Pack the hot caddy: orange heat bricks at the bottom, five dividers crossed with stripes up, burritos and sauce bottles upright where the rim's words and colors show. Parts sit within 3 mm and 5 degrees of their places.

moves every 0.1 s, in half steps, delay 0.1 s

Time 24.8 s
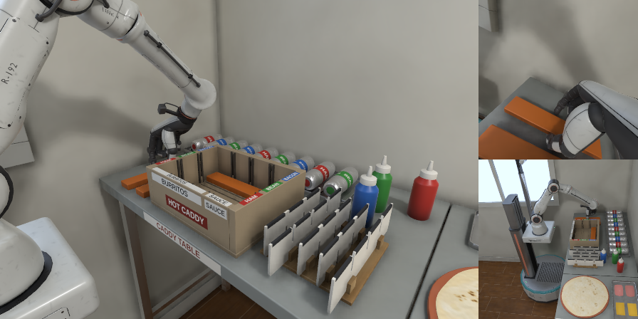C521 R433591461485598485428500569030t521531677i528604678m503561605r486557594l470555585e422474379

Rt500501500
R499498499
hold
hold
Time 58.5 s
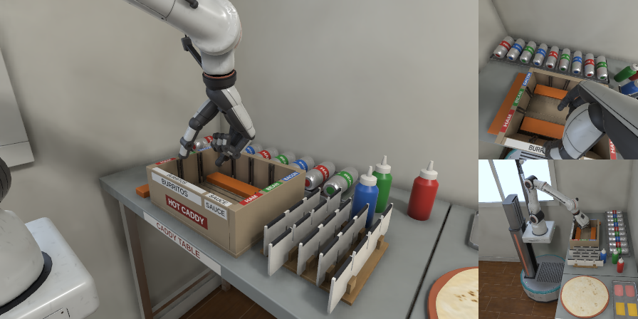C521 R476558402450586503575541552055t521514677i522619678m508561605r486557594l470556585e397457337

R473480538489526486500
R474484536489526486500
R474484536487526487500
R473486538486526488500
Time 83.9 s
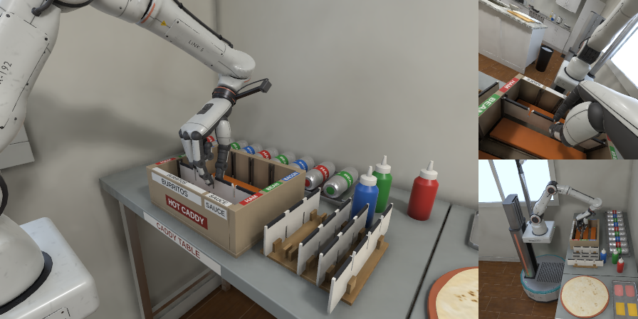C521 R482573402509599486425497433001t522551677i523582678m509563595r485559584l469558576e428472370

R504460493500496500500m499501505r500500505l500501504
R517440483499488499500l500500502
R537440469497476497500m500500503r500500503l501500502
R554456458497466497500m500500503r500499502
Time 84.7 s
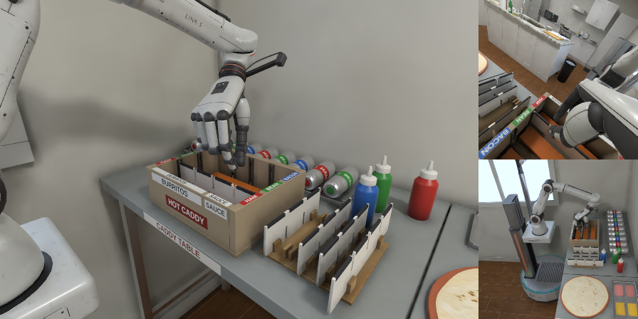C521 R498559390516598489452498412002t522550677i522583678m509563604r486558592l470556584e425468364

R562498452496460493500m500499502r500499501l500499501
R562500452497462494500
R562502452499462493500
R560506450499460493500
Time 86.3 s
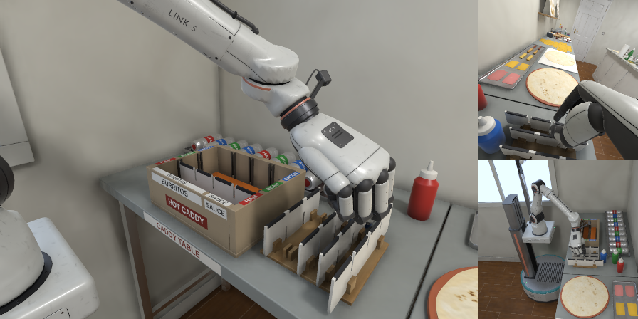C521 R552569351527594519560499420002t522550677i522583678m509562606r486557594l470555585e421462342

R513512487
hold
R497498500500500497500
hold
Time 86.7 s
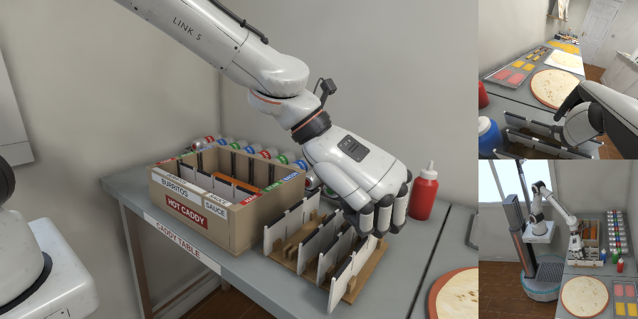C521 R555571349527594521565499424002t522550677i522583678m509562606r486557594l470555585e424463341

hold
R500514500
R499530501
R497536500
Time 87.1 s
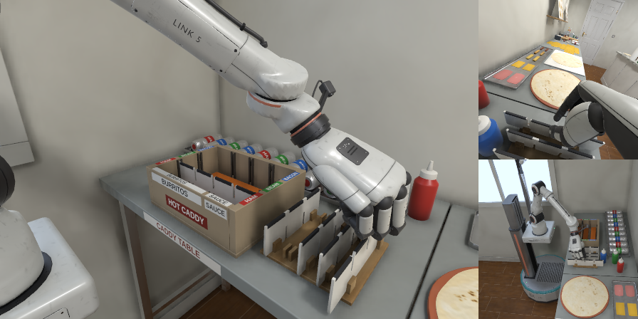C521 R555574349527594521565498424002t522550677i522583678m509562606r486557594l470555585e424463341

R499528499t500503500i500498500
R499518499t500506500i501496500
R497508500
Rt500505500i501496500
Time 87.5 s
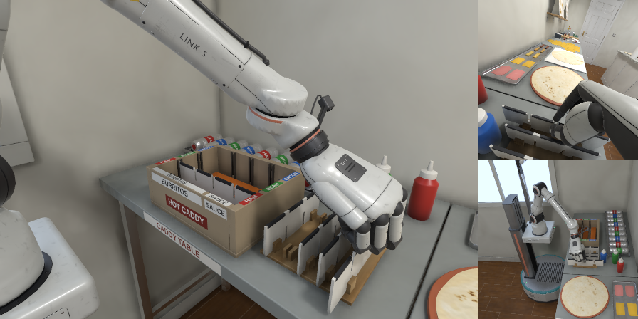C521 R555579349527594521565498424000t522554677i523581678m509562606r486557594l470555585e427464342

Rt500505500i500496500
Ri500496500
Rt500503499i500498499m500500499
Rt500505498i501495498m500500496r500500496l500501497
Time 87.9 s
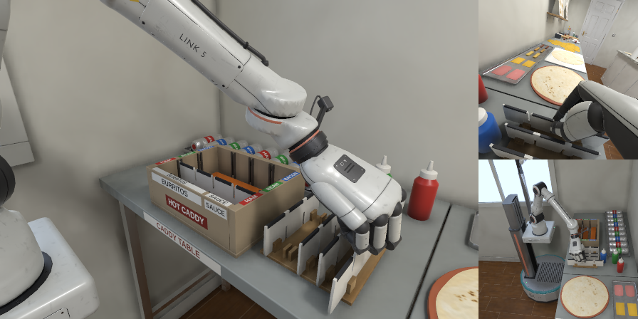C521 R555579349527594521565498424000t522557678i523578679m509562606r486557594l470555585e427464342

Rm500499495l501500496
Rt500507498i501493498m500500495r500500496l501501496
R499498501m500500495r500500496l501501496
Rm500500496r500500496
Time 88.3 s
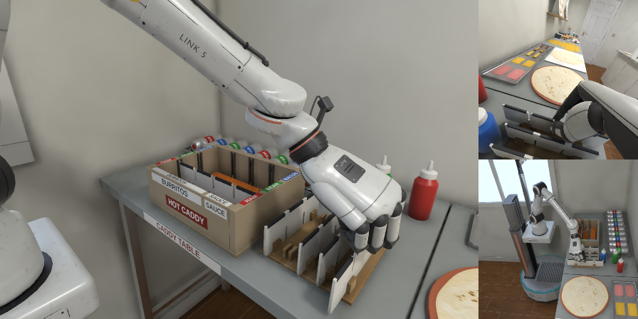C521 R555579349527594521565498424000t521557677i523578678m509562600r486557589l470556580e428464342

Rm500500496r500501496l500501497
Rm500500496r500501497l500501497
hold
Rm500501497r500502498l500501498
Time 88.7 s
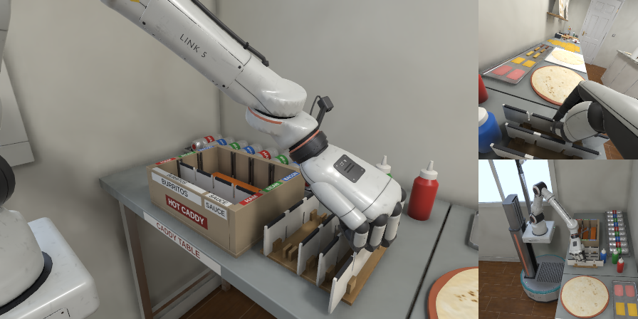C521 R555579349527594521565498424000t521557677i523578678m509562595r486558585l469558576e428464342

hold
R499486499
R497464500
R497438500
R497416500
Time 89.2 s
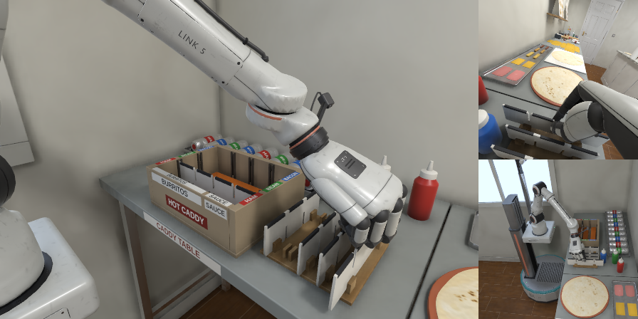C521 R555576349527594521565498424000t521557677i523578678m509563593r486559583l469558575e426463341

R500402500
R500394500
R491394508500494500500
R478398521501484499500
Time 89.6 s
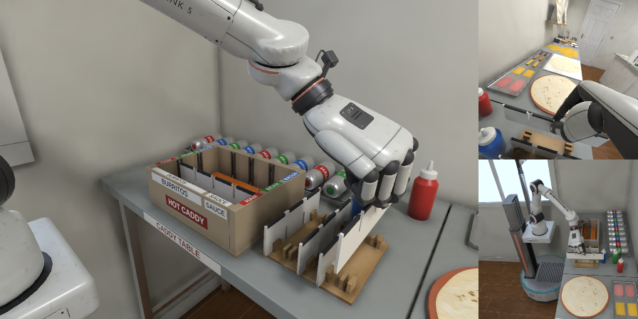C521 R555557349528594521565498424000t521557677i523578678m509563593r486559583l469558575e418461340

R464414535501474499500
R455436543501468501500
R451456550501464501500
R451472553503462500500
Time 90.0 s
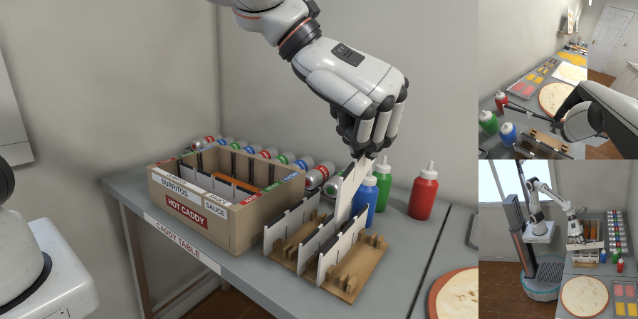C521 R549538356524594526577498436000t521557677i523578678m509563593r486559583l469558575e405458338

R451480553503462500500
R450486552503460500500
R451492550503460500500
R450496552503462500500
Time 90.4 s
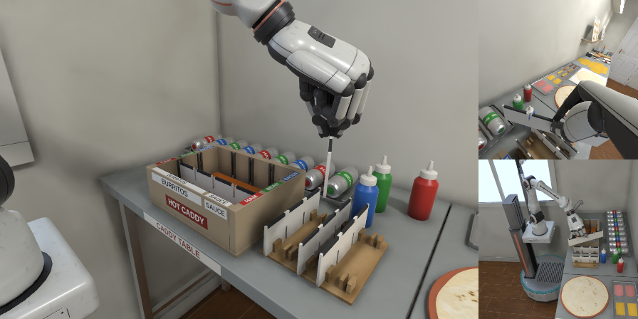C521 R538533368516593532591498459000t521557677i523578678m509563593r486559583l469558575e395457336

R451498553503462500500
R451502553503462500500
R451506553501462501500
R451508553503462503500
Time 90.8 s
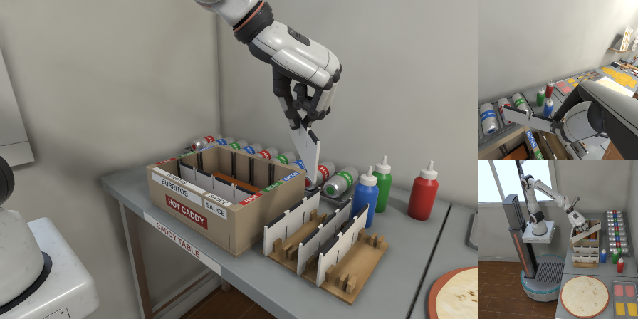C521 R527533379507593535599497486000t521557677i523578678m509563593r486559583l469558575e389457334

R452508554504460501500
R454512553504462501500
R452514554504462501500
R450518554503462503500
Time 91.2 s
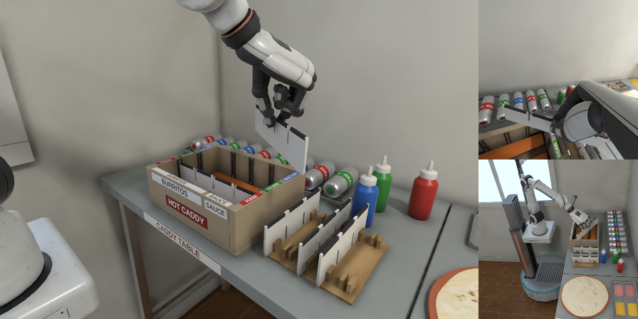C521 R516535391497593536599498515000t521557677i523578678m509563593r486559583l469558575e388457334

R451520553503462503500
R451524553503462503500
R452528554503462503500
R452532554503462503500
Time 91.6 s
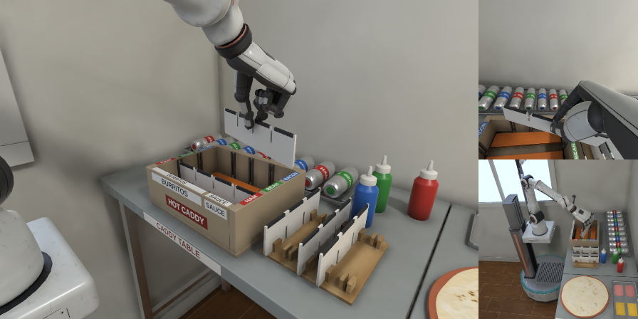C521 R505539403486593534591498542000t521557677i523578678m509563593r486559583l469558575e390457334

R458536546503468503500
R468538533501478501500
R480532519501486501500
hold
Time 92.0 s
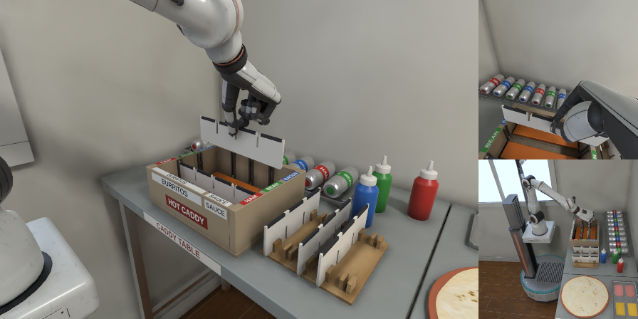C521 R496546413478593530579499562000t521557677i523578678m509563593r486559583l469558575e395457336

R499504499
hold
hold
hold
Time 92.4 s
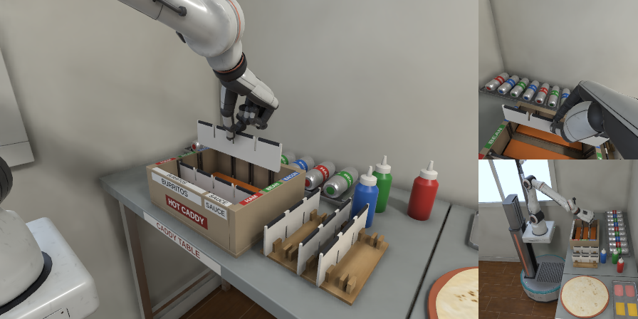C521 R495548414477592530577499564000t521557677i523578678m509563593r486559583l469558575e396457336

R497504497503502500500
R494510494503504500500
R496514496
R499514499
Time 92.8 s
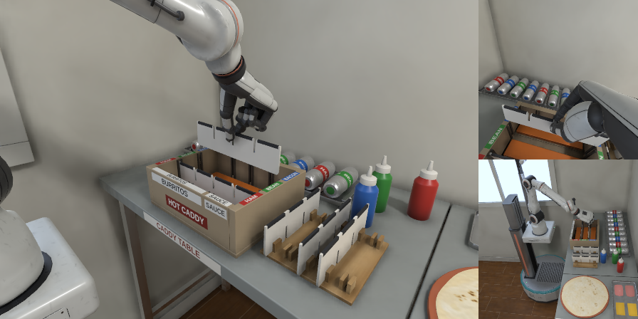C521 R495549413477592532578498563000t521557677i523578678m509563593r486559583l469558575e395457336

R499516499
R499520499
R500520497
R504520496
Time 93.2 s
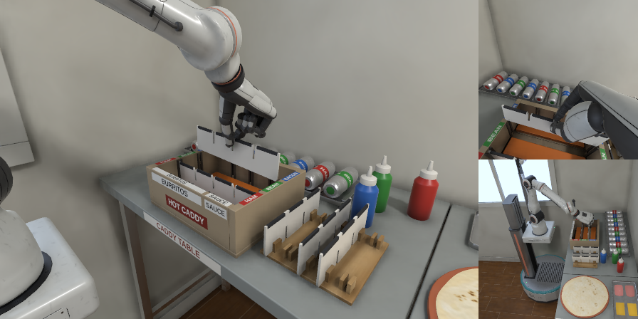C521 R495553413477592532578498563000t521557677i523578678m509563593r486559583l469558575e397457336

R501520496499500499500t502507498r499500499
R497522500497500497500
R494528503496500496500
R496534504496500496500
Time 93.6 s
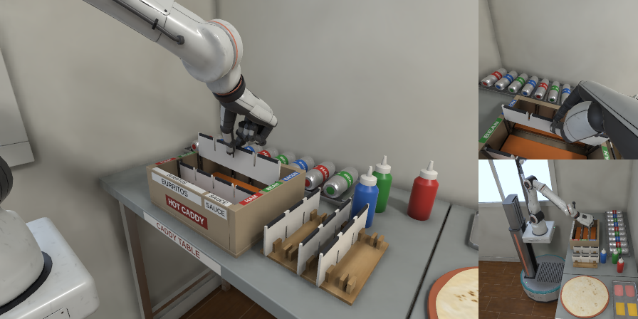C521 R495558413478592531578498563000t522557677i523578678m509563593r486559583l469558575e398457337

R497546503
R497552500500502497500
R497546500
R497536500500500500500t501505499i501496499
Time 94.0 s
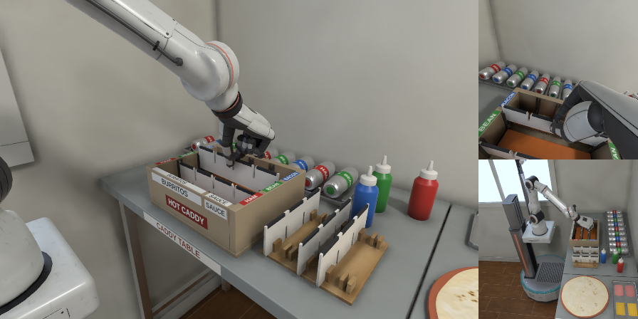C521 R495568413480593529578498562000t521557677i523578678m509563593r485559583l469558575e402457338

R499522499t500502500i500499500
R499510499t500499500i500501500
Rt500498500
Rt500498500i500502500
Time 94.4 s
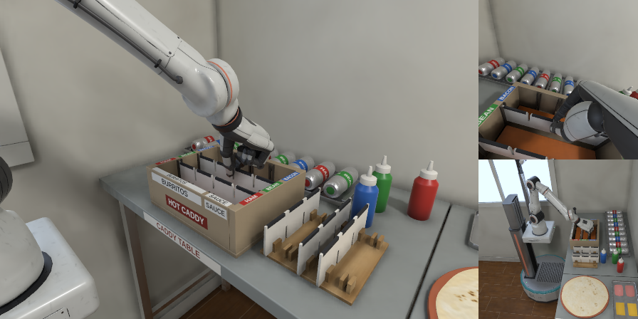C521 R495573413479593529578498562000t521557677i523579679m509563593r485559583l469558575e405458340

Rt500497500i499503500
Rt500494500i499506500m500500502r500499502l500499502
Ri499504500m500500503r500497504
Rt500496499m500500503r501497505l501496505
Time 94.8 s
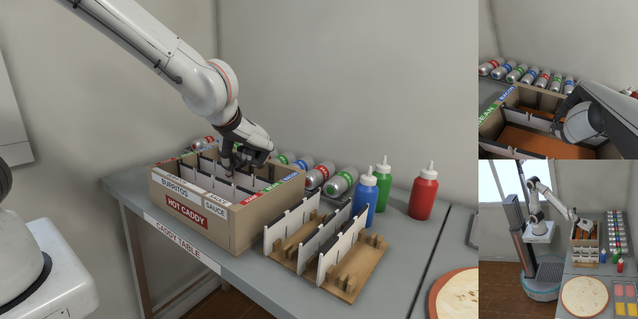C521 R494573413480593529578498562000t521553677i523581678m509563593r485559583l469558575e405458340

R500494497m500497506r501498505l501498505
R503472494499504499500m500498506r500500503l501498504
R510450487497510497500m500498506r500500503l501500503
R520446475496522496500m500500503r500500503l501500503
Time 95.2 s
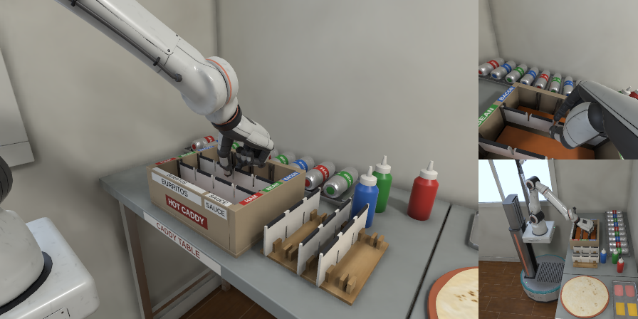C521 R495571413480594529579498562002t521549676i522584678m509561600r486556589l469555581e403458339

R529456464496532496500m500501503
R533470460493534496500r500501502l500501502
R533478460492534497500m499501502r499501502
R530484465492530497500
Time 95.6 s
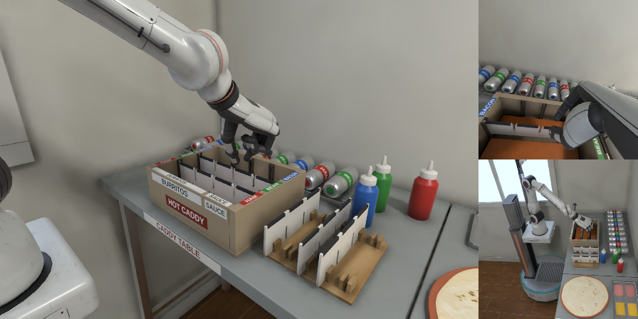C521 R501562406489595529590497544002t521549676i522584678m509561604r486556592l470555584e394457335

R527488468493528496500
R527492471493526496500
R526494472492526497500
R524496474492524497500
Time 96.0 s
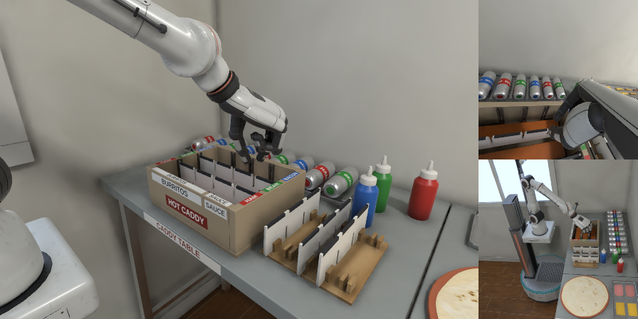C521 R508559399497596527597496524003t521549676i522584678m508562605r486557594l470556585e391457334

R523496472493524498500
R525498471493524498500
R527498471493526498500
R530500468492530500500
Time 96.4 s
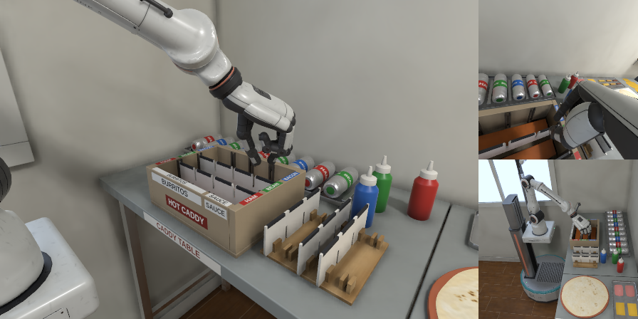C521 R513558393502597523600496506003t521549676i522584678m508562605r486557594l470556585e391457334

R532500464490532498500
R537500461489536500500
R539504460490536501500
R539506460490536501500
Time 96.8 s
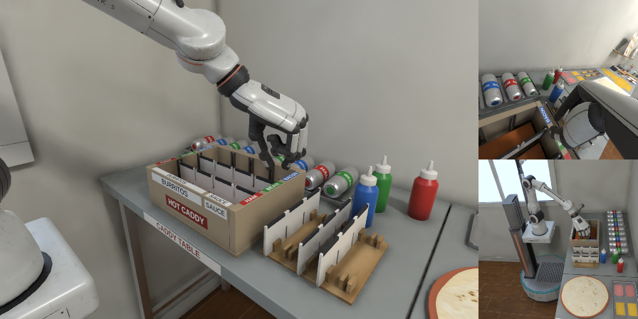C521 R520558385507598516598496483003t521549676i522584678m508562605r486557594l470556585e395457336

R539508460490536501500
R539508460490538501500
R539512460489538503500
R537516461489536503500
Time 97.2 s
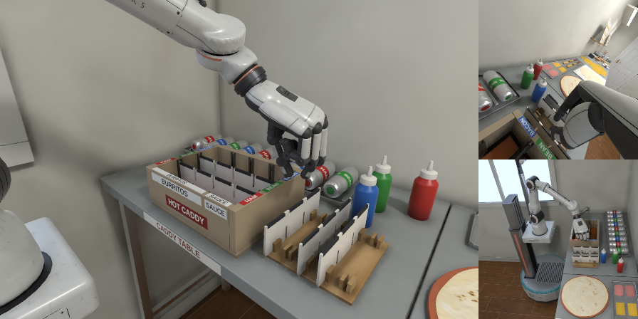C521 R529559376509599509591496458003t521549676i522584678m508562605r486557594l470556585e404458340

R539520460490536504500
R539526460490536504500
R537534461491536506500
R529544469493528504500
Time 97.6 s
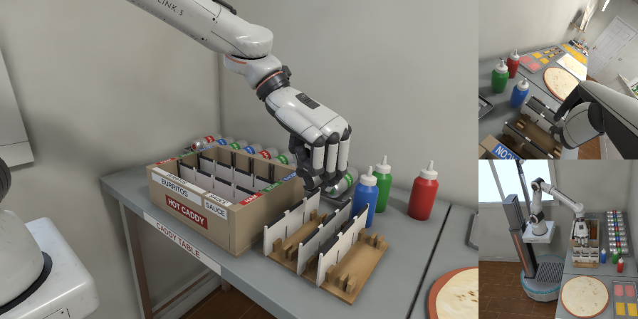C521 R537563367507600501576495435003t521549676i522584678m508562605r486557594l470556585e417461346

R519546479494518503500
R507528490
R499508496
hold
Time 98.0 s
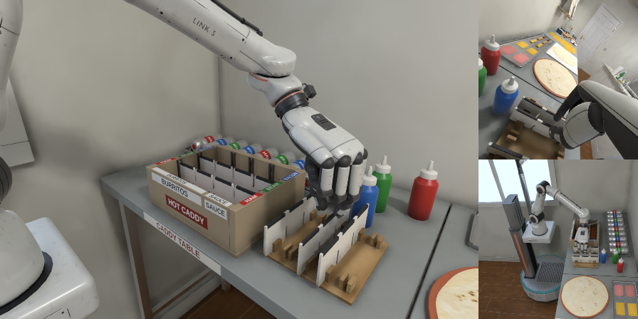C521 R542572362504600496566495425003t521549676i522584678m508562605r486557594l470556585e427465350

hold
R500514500500502500500
R500530500
R497536500
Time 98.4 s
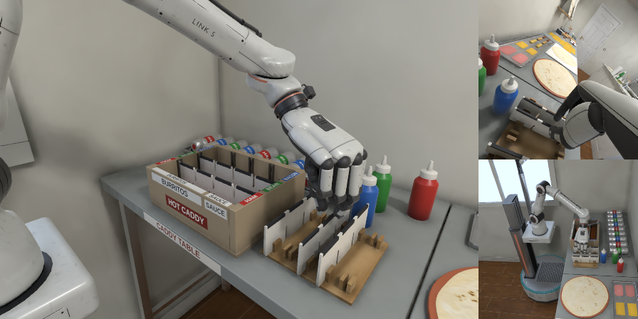C521 R542572362504600496566494425003t521549676i522584678m508562605r486557594l470556585e428465350

R496530499t500502500i500497500
R499518499t500504500i501494500
hold
R499500499t500504500i501494500
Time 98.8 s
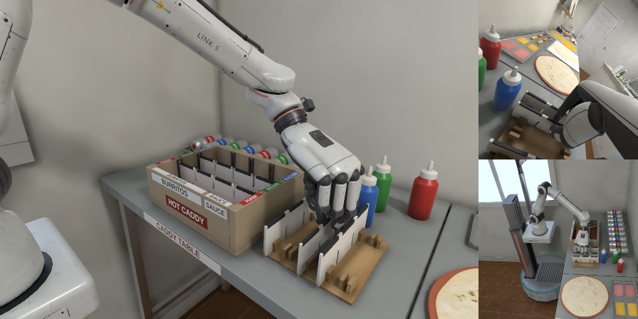C521 R542579362504600496565494424000t521551676i523581679m508562605r486557594l470556585e430467351

Rt500504500i500494500
hold
Rt500501500
Rt500504498i501494497m500500497r500501497l501500498
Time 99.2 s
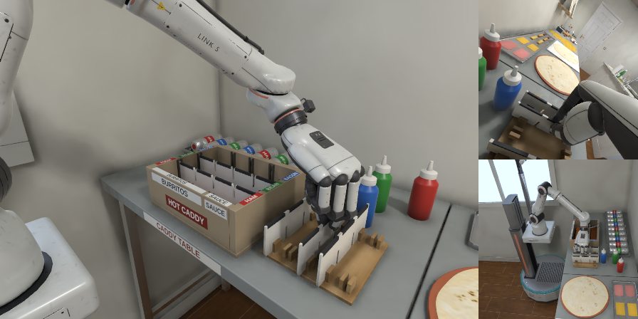C521 R542579362504600496565494424000t521554677i523576679m508562605r486557594l470556585e430467351

Rt500505498m501500495r500500496l501500496
Rt501508498i501493498r500500496
Rm500500495r500500496l501501496
R497494500i501492498m500500496r500501496l501501496
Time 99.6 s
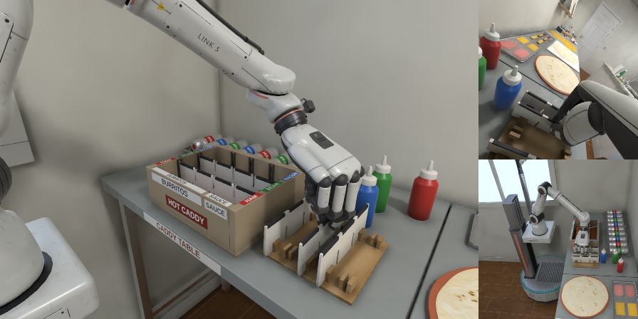C521 R542579362504600496565495424000t521554676i523576678m509562601r486557590l470556581e430467351

R497476500m500500496r500501496
R497452500m500500496r500501496l500501497
R491426506
R479412512501500499500m500501497r500502498l500501498
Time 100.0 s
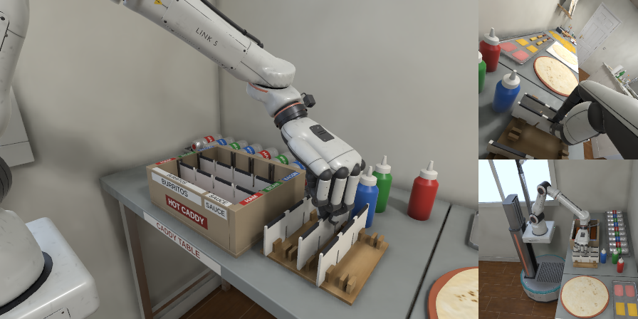C521 R542574363504600496565494424000t521554677i523575679m509562595r486558585l470557577e428466350

R459412529
R440420544503500500500
R427438554503500500500
R418452559501500499500
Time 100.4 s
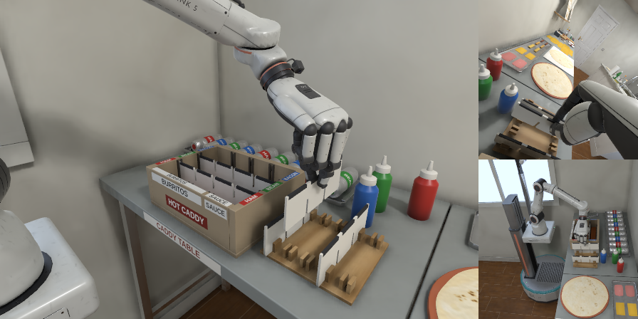C521 R534557369505600497565495424000t521554677i523575679m509563593r486559583l470558575e417461348

R414466564501500499500
R413474565503500500500
R413482565504500501500
R414490564504500501500
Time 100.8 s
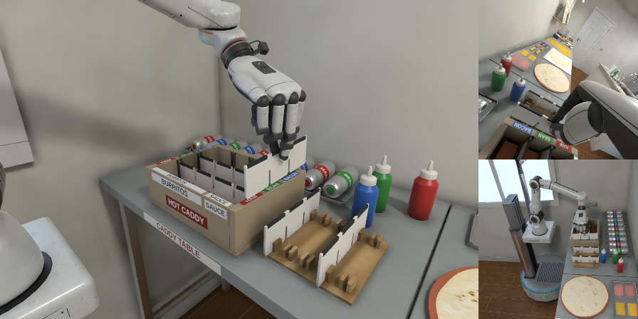C521 R517548382508600499565494424000t521554677i523575679m509563592r486559583l470558575e406458345

R430500551503500500500
R448506536
R473506518
R491504506
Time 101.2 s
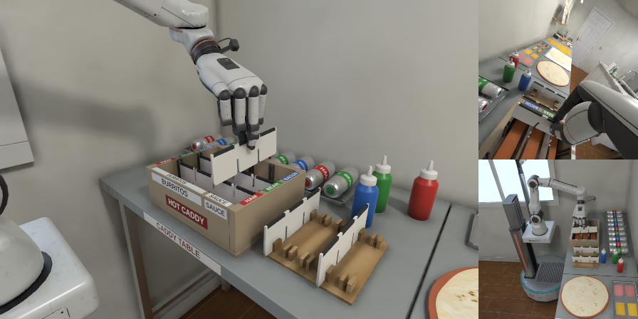C521 R502547394510600500564494424000t521554677i523575679m509563592r486559583l470558575e401458343

hold
hold
R501510499
R501522499
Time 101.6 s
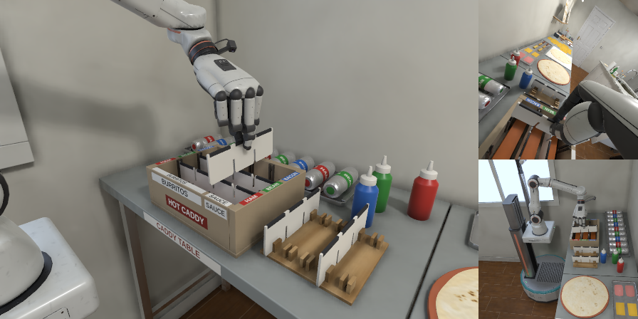C521 R500548395508600500565495424000t521554677i523575679m509563592r486559583l470558575e401458344

R500526500
R500522500
R497520497
R496520496
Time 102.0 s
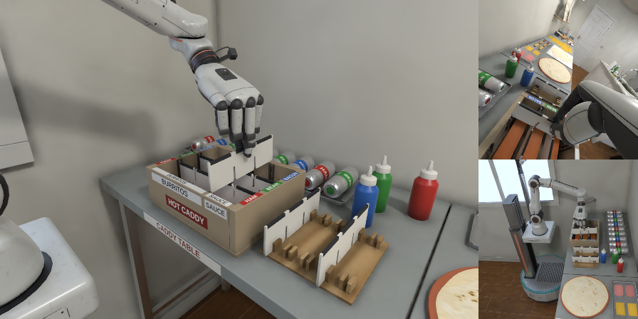C521 R501553395508600500565495424000t521554677i523575679m509563592r486559583l470558575e403458345

R496520496
R501520499496502501500
R506528503493500504500
R507538507493500507500
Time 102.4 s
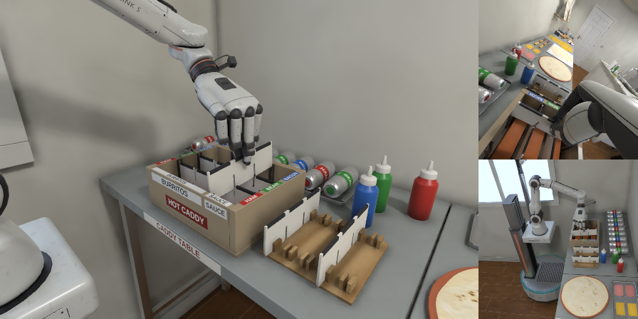C521 R500558394508600499564494424000t521554677i523575679m509563592r486559583l470558575e404458347

R503546503
R500550500
R499546499
R499536499t501505499i501495499r500500499
